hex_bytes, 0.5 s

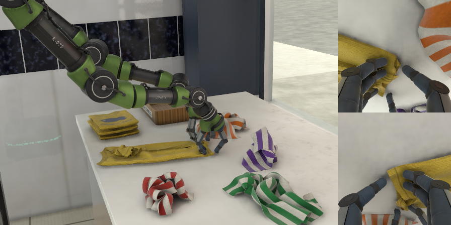R 122 625 1483, -5 97 22, -100 -4 -4, 28, tips 0 -23 145, 12 23 146, -12 22 146. L 100 622 1592, 8 97 -22, 90 2 43, 27, tips 0 22 145, 12 -22 147, -12 -22 147. Base. Camera 644, -2 30 95, 100 5 0

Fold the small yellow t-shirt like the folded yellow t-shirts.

80184B7FB800800800E3080083D8008007C37F98007C17FB7FD7AB807800800800ECD8007B180080083E7FA800849800800800800
